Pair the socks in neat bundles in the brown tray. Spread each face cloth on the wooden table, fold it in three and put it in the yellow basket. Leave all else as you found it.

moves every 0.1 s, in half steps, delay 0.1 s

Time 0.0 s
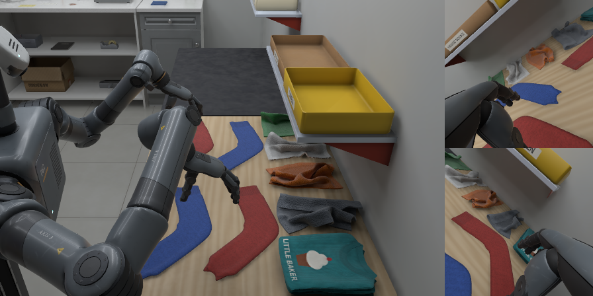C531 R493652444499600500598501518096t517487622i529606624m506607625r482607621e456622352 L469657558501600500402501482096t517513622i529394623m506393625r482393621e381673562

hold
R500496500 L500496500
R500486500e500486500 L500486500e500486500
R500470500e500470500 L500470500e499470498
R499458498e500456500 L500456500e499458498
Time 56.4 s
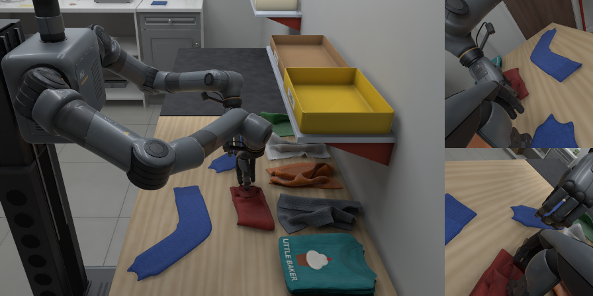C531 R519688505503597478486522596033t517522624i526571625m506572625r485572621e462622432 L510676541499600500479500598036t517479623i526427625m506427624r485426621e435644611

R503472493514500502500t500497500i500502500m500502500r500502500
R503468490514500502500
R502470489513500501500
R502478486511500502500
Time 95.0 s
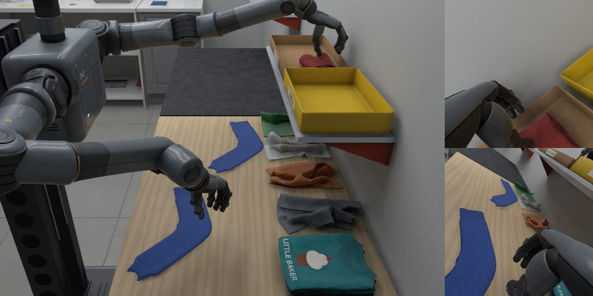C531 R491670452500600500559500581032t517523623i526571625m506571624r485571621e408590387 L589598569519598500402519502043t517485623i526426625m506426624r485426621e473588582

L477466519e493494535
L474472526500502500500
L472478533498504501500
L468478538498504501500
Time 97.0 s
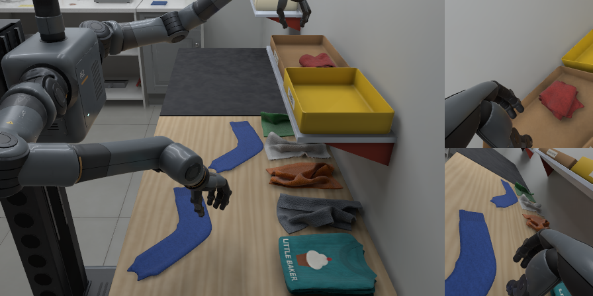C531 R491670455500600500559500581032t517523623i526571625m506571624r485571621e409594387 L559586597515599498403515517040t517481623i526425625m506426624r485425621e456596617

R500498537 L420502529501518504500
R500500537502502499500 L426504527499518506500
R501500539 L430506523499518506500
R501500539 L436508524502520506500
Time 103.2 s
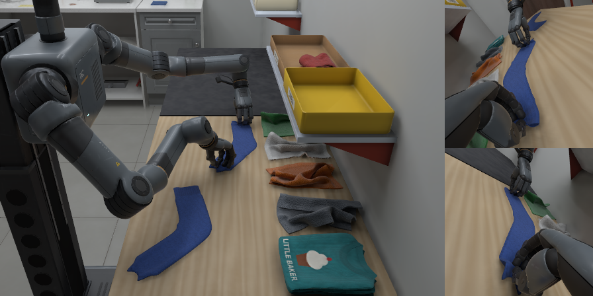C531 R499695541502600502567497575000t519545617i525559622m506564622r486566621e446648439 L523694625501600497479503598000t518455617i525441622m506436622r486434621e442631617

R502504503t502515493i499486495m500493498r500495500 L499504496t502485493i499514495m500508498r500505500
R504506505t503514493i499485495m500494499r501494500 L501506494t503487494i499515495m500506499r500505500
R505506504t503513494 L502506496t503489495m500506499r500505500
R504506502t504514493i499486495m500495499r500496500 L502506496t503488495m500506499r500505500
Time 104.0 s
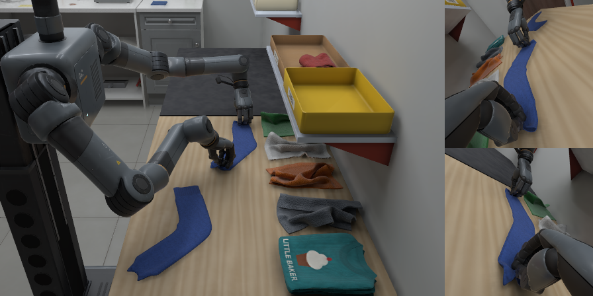C531 R500695543502600503566496575000t516551617i524554622m506555622r487555621e447648441 L523693623501600497479503598000t517450617i524445623m506443623r487445621e441632617

R505508504i499484494m500494498r500498500 L501508494t504481490i499517493m500509497r500502500
R505508504t505518490i499484493m500493497r500498500 L502510496i499517492m500510496
R504506502r500498500 L502510496r500502499
Rt506519489i499484492m500493497 Lt505480489i499518492m500510496
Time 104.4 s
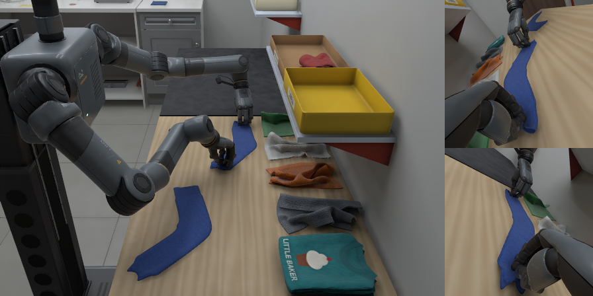C531 R500695544502600503566496575000t515551617i524553623m506555622r487553621e447648442 L523693622501600497479503598000t517450618i524446623m506444623r487447621e441632616

Lr500502500
R503508500 L500508500
Rm500493497 Lt505479488m500511495
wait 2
R503502500 L500504500
R504494502t506520489 L502498499
R504484502r500499500 L500488497
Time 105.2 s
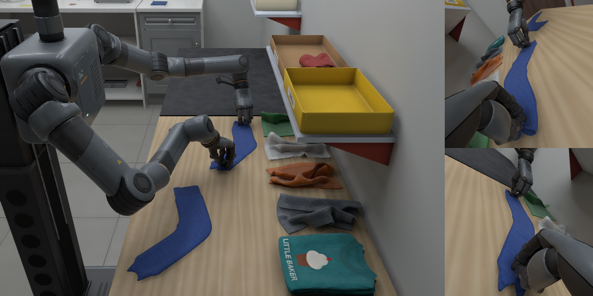C531 R500695544502600503567497575000t516551617i524553623m506554622r487553621e447648442 L523693622501600497479503598000t517450618i524446624m506444624r487449621e441632617

R502474503 L500476493500502500500i498519491r500501500
R498468501i499483492m500492497 L497470490500502500500t505479488
R500474500t501491506i500499502m500498502r500496500 L497476490
R500488500
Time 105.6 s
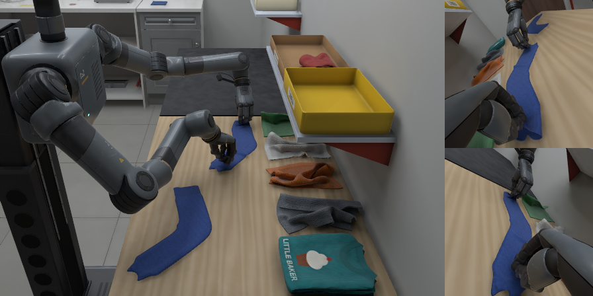C531 R501689544502600502567497575000t516551618i524554623m506555623r487552621e449646442 L523688620501600497480503598000t517450618i524446624m506444624r487449621e439632618

Ri500496500m500497501r500501500 L500498500
Rt502506498i499490496m500496498r500502500
R500500500t502510496i499489496m500495497
Rt501503499i500495498m500498499
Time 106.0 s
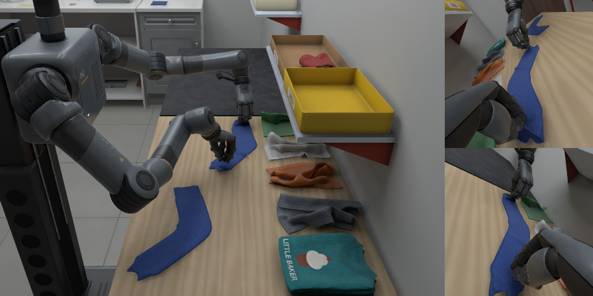C531 R501689544502600502567497575000t516545622i524554625m506553625r487551621e449646442 L523688620501600497479503598000t517450618i524446624m506444624r487450621e439632618

Rt501500500i500496499
Rt501499500i500497499m500499500
hold
R501500502500498500500r500501500
R501500502500496500500t500497500i500500499m500502499r500503500
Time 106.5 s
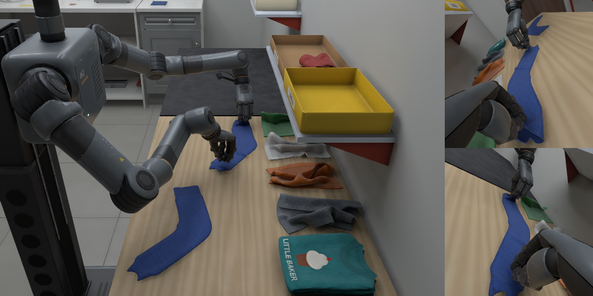C531 R501689544502600502566497575000t516544622i524554625m506553625r487551621e449646442 L523688620501600497479503598000t517450618i524446624m506444624r487450621e439632618

R501500502500496500500t500493501i500503500m500504500r500505500
R501500502500496500500t500487501i501510501m500509500r499508500
R500500503500496500500t500493501i500505500m500504500r500505500
R500502503500496500500t500491500i501507500m500507500r499508500
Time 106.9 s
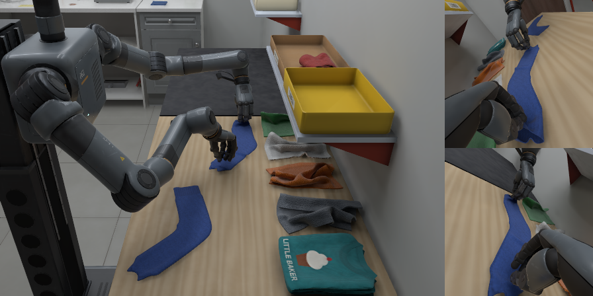C531 R501689545502600502564497577010t516534623i525561626m506559625r486558621e450645442 L523688620501600497479503598000t517450618i524446624m506444624r487450621e439632618

R501502502500496500500t500497500i500502499m500503500r500504500
R501502502500496500500t500494500i501506500m500506500r499507500
R500502500500496500500t501498500i500502500m500503500r500503500
R500502500500494500500t501495500i500505500m500506500r499506500
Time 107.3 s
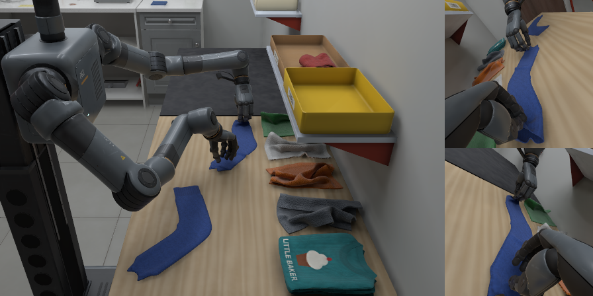C531 R501689545502600502562497579018t516530623i525565625m506564625r486564621e450645442 L523688620501600497479503598000t517450618i524446624m506444624r487450621e439632618

Ri500503500m500503500r500503500
R500502500502496499500t500494500i500505500m500505500r500505500
R500504500502494499500
R502510499500494500500
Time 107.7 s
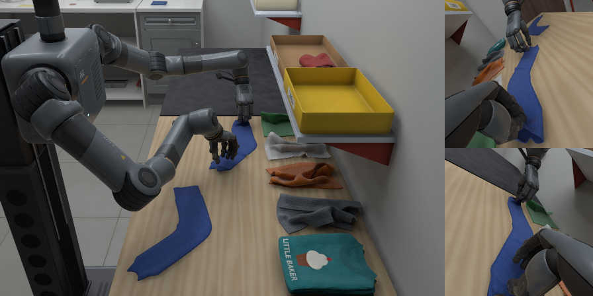C531 R501690545502600503558496581029t517524623i526570625m506570625r485570621e451644441 L523688620501600497479503598000t517450618i524446624m506444624r487450621e439632618

R502512499500496500500
R500512500500496500500
R498510501
R500504500500498500500
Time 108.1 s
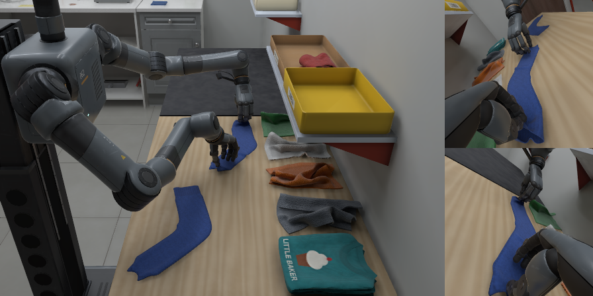C531 R502692545502600503556496583031t517523623i526570625m506570625r485571621e451644441 L523688620501600497479503598000t517450618i524446624m506444624r487450621e439632618

hold
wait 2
R500500500
R500504500
R500506500
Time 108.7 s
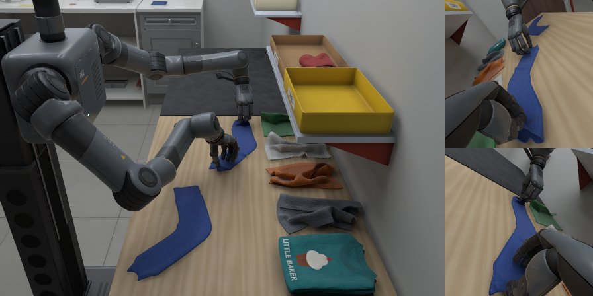C531 R502693545502600503555496583031t517523623i526570625m506570625r485571621e451644441 L523688620501600497479503598000t517450618i524446624m506444624r487450621e439632618

R500506500
R500506500
R498508501
R498508501
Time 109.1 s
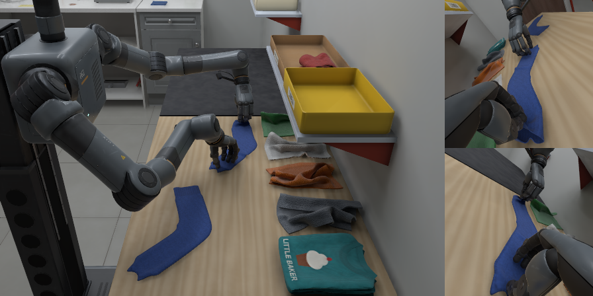C531 R502694545502600503555496583031t517523623i526570625m506570625r485571621e450645442 L523688620501600497479503598000t517450618i524446624m506444624r487450621e439632618

R499506498
R499508498
hold
Rt500502501i500498500m500499500r500497500
R501506502t501511498i499493498m500497499r501493500
R502506503t502523494i499486496m500493498
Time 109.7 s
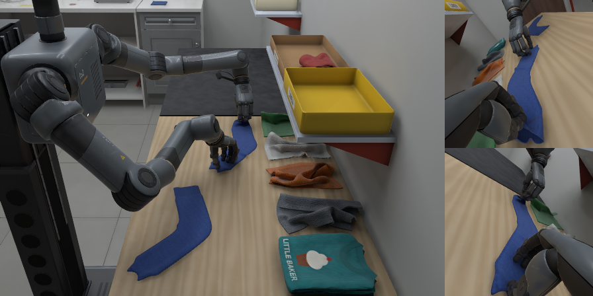C531 R502694545502600503555496583030t516523624i526569625m506570625r485569621e451645442 L523688620501600497479503598000t517450618i524446624m506444624r487450621e439632618

R502508503t504534487i498480494m500489497r500495500
R502504503t504530487i499483494m500490497r500497500
R502502503t503519491i499487496m500492498r500496500
R502504503t503518491i499485494m500493498r500496500
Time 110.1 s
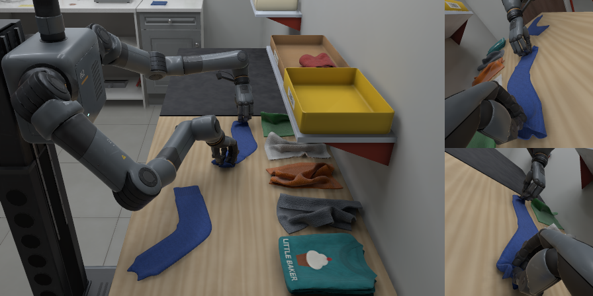C531 R502695546502600503555496583000t518545618i525559622m506560622r486563621e451645443 L523688620501600497479503598000t517450618i524446624m506444624r487450621e439632618

R502504503i499484494r500496500
R504506505t504519490i499483493m500493498r500496500
R504506505t504519491i499484494m500493498r500496500
R502504503t504519491i499484494m500493498
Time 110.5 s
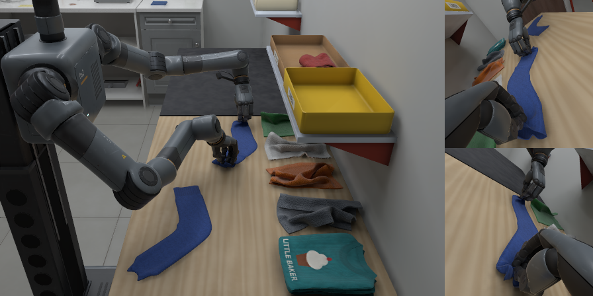C531 R503695547502600503555496583000t517547618i524556622m506558622r486558621e451645444 L523688620501600497479503598000t517450618i524446624m506444624r487450621e439632618

R502506503t504520490m500492497r500498500
R502506503t504521489i499483493m500491497r500498500
R502506503t505522489r500498500
R502506503t505522488i499483492m500491496r500498500
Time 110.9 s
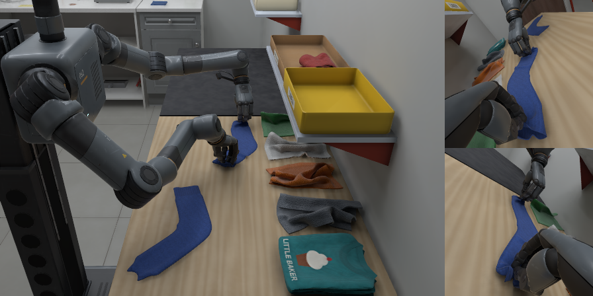C531 R503695548502600503555496583000t516546619i524554623m506557623r487555621e451645445 L523687620501600497479503598000t517450618i524446624m506444624r487450621e439632618

Rt505523488i499482492m500490496r500498500
Rr500498500
R500508500
Rt505521488i499483492r500498500
Rm500489496
hold
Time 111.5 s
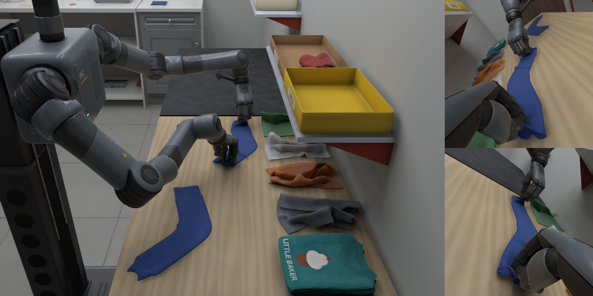C531 R503695548503600503555496583000t516549618i524552623m506556624r487551621e452645445 L523687620501600497479503598000t517450618i524446624m506444624r487450621e439632618

Rm500489495
hold
Rt505522487
R500504500 L500498500
R500498500 L502496499
R501488502500502503500t505522488i499482491 L502492499
R501476502 L499486496
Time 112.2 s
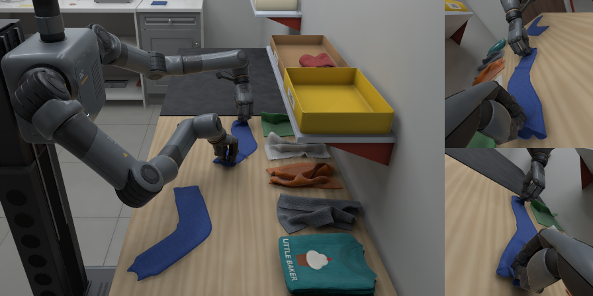C531 R503694548502600503556496583000t516549618i524553623m506556624r487551621e452645445 L523687620501600497479503598000t517450618i524446624m506444624r487450621e439632619

R501468502500504500500 L497482492
R501466502500504500500t505522487r500499500 L496480488
R501466502m500488495 L497480485
R500468500498504501500 L495480484
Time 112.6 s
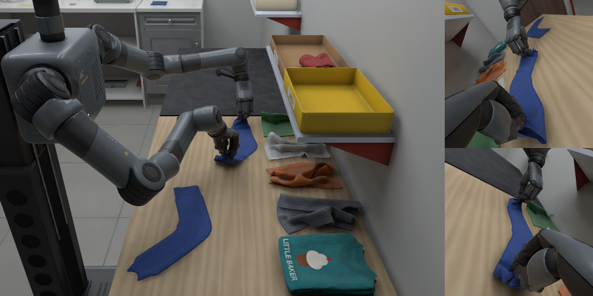C531 R504687549502600503558497582000t516549619i524553623m506557624r487550621e453643445 L523683618501600497479503598000t517450618i524446624m506444624r487450621e436633620

R498468494 L496478481
R495468486500504500500t506523487m500488494 L492476476500498500500
R491470477500504500500 L488476469
R485472466498504501500 L483476460
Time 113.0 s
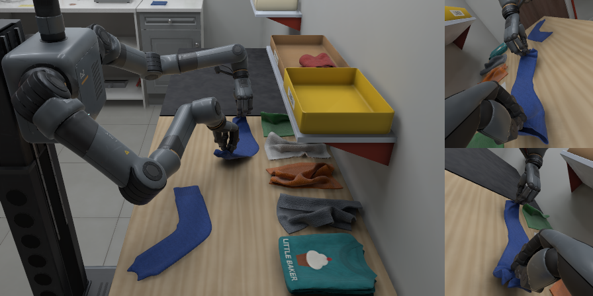C531 R503680546501600502560497580000t516550619i524553623m506557625r487550621e454642443 L521678613501600497479503598000t517450618i524446624m506444624r487450621e433634621

R483470456i498481491r500499500 L483474453
R481470447498504501500 L481472447
R478472439498504501500 L479472441500498500500
R476472433498504501500m500487494 L475472434501498502500
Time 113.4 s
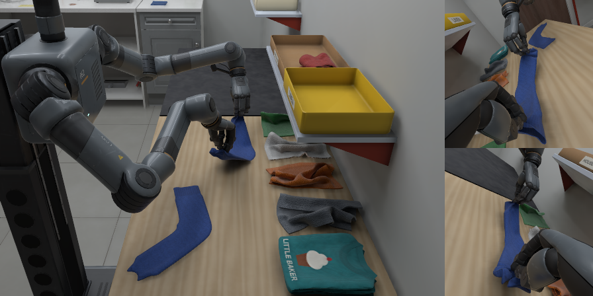C531 R499674535501600501562498578000t516550619i524553624m506557625r487550621e451641433 L517672601501600497478503597000t517450618i524446624m506444624r487450621e428637623

R476474436498504501500 L474474437
R480480448i498480490 L481478450
R487488465 L488486467
R494494485t506524486 L495494486
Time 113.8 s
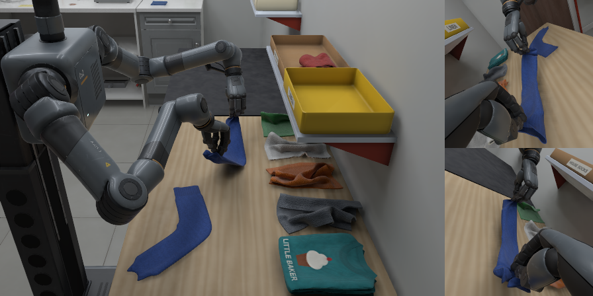C531 R495670525501600501564499577000t516549619i524552624m506556625r487549621e446639424 L513667591500600498478502597000t517450618i524446624m506444624r487450621e425638623

hold
Rr500499500
L500500500
hold
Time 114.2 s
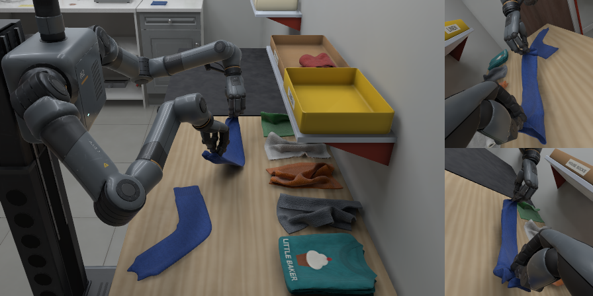C531 R495669524500600501564499577000t516549619i524552624m506556625r487549621e445639422 L513667590500600498478502597000t517450618i524446624m506444624r487450621e425638623

hold
hold
R495500479500502500500e491490477 L494500477
R488498452e474486454 L488498452
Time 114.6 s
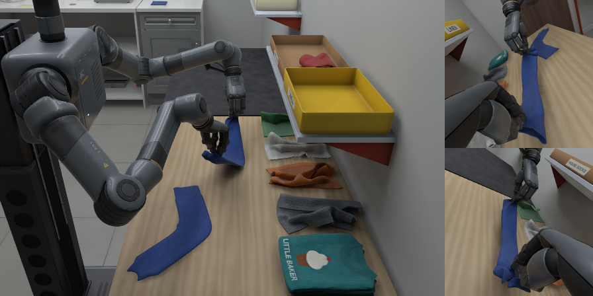C531 R494669523500600501564499577000t516549619i524552624m506556625r487549621e446639422 L513667590500600498478502597000t517450618i524446624m506444624r487450621e425638623

R481496422 L480498425502498499500
R477494403 L475496407
R474496400500502500500 L473496401
R474496403 L475496404
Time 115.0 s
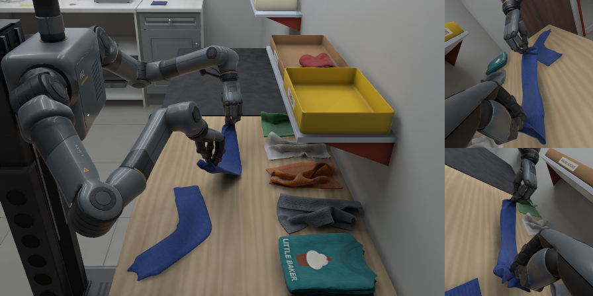C531 R490668506501600501565499576000t516549619i524552624m506556625r487549621e437634409 L508667573501600499477502597000t517450618i524446624m506444624r487450621e423642621

R474496410500502500500 L476498409
R475498414 L475498414
R481500430 L479498431
R486498451e447490482 L485498449
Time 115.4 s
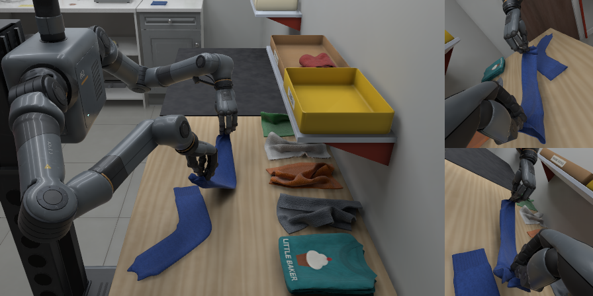C531 R485668485501600502566498575000t515549619i524552624m506556625r487549621e417620392 L503666553501600499477501597000t517450618i524446624m506444624r487450621e425646616

R490496465e436574517 L488500459
R490498465e414648562 L487500462
R488500457e408676609 L486500461
R488500452e421658639 L487498458
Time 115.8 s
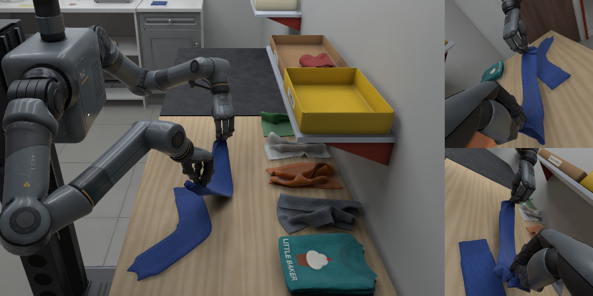C531 R482667477501600502566498575000t516549619i524552624m506556625r487549621e400645404 L500666544501600499477502597000t517450618i524446624m506444624r487450621e426647614

R487500455498502501500e443624653 L487500458
R486500453e462596666 L487500458
R484500447497502500500e481572675 L482500449
R479500444e501548665 L480500442
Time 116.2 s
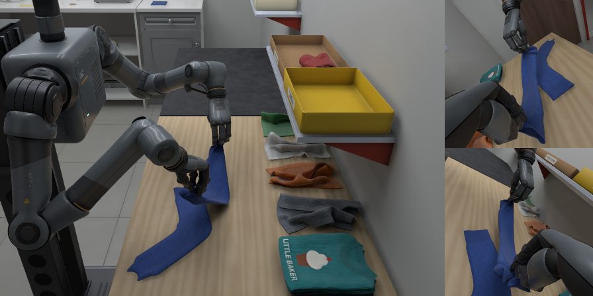C531 R480667468501600502566497575000t516549619i524552624m506556625r487549621e391663429 L498666535501600498477502597000t517450618i524446624m506444624r487450621e427649611

R478500442e518524640 L478500442
R479500444e530508609 L478500442
R480498448500500503500e533500580 L478498446
R479500454e526500543 L479500451
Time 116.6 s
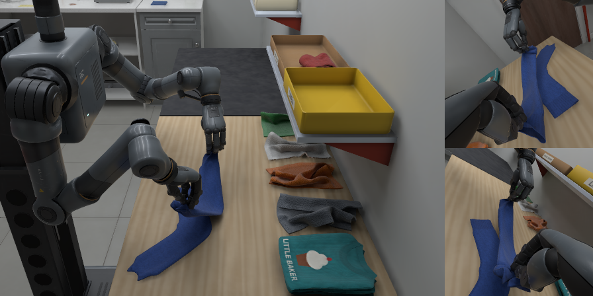C531 R474667454502600502567497574000t515549619i524552624m506556625r487549621e394669462 L492666522501600499477501597000t517450618i524446624m506444624r487450621e430651605

R482502459e508502501 L478500456
R482504459e492502476 L477502458
R479508461498500501500e484500475 L477508458
R477514462e478500479 L479516461
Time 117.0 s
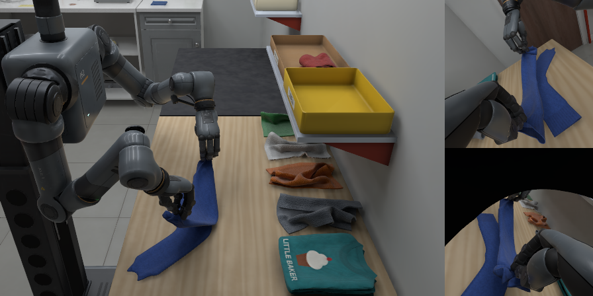C531 R470669445501600502567498574000t515549619i524552624m506556625r487549621e394670460 L488667512500600498477502597000t517450618i524446624m506444624r487450621e432653601

R477520465e465498476 L480522465
R478524466e455494469 L479528468
R480530472e449492468 L479532471
R481532477e450492469 L482532476
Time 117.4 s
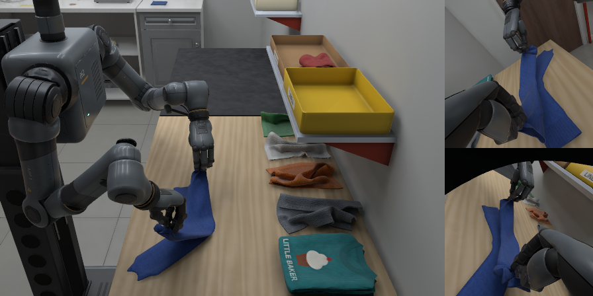C531 R465674438501600501567498574000t515549619i524552624m506556625r487549621e385668454 L483673505501600498477502597000t517450618i524446624m506444624r487450621e430656597

R484530485e451490474 L484532485
R487528492e452486475 L485530493
R490528500e454484477 L487528499
R490528503e455484476 L490528503
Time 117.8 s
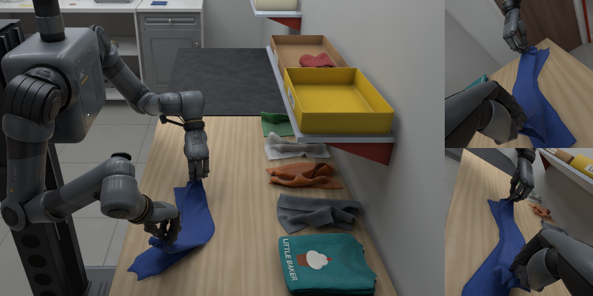C531 R462680436501600501567499574000t515549619i524552624m506556625r487549621e375666448 L480680503501600498477502597000t517450618i524446624m506444624r487450621e427657597

R488528501e458484476 L491528504
R491528501e462482478 L492526506
R491524501e468484484 L492524506
R491522501e473486490 L492522506
